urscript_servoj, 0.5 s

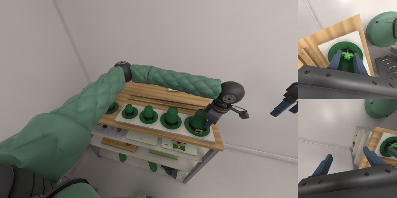R joints 91 82 -74 127 -80 103 -159, 551 -455 216, 0 0 -100, -42 91 0, 89. L joints 88 9 -89 115 86 -91 162, 525 -209 83, 3 -1 -100, -83 56 -3, 35. Torso joints 589. Base. Head 14 39. Camera 144 15 519, 74 19 -64, 25 -97 -1
servoj([1.5897, 1.4329, -1.2994, 2.2179, -1.3978, 1.7988, -2.7731]) # right
rq_move(48) # right
servoj([1.5373, 0.1543, -1.5475, 2.0013, 1.5067, -1.5940, 2.8224]) # left
rq_move(174) # left
set_torso([0.589])
set_base([0.000, 0.000, 0.0000])
set_head([0.2488, 0.6871])

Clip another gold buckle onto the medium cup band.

servoj([1.5363, 0.1573, -1.5484, 2.0034, 1.5065, -1.5942, 2.8215]) # left
rq_move(140) # left
set_head([0.2507, 0.6877])
